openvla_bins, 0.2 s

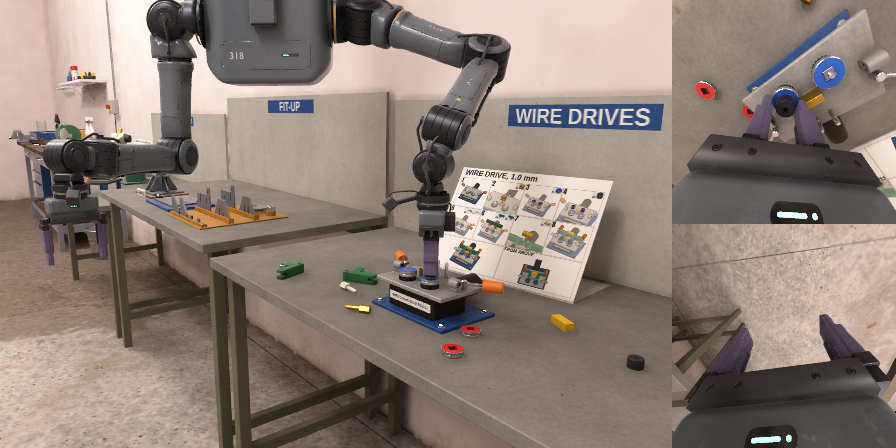R -549 66 1168, 2 98 17, -78 12 -62, 94. L 196 88 1138, 1 98 21, 20 -21 96, 33. Base. Camera 442, -1 -98 -21

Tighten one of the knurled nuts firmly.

128 128 128 128 128 128 255 128 128 128 128 88 119 91 128 128 128
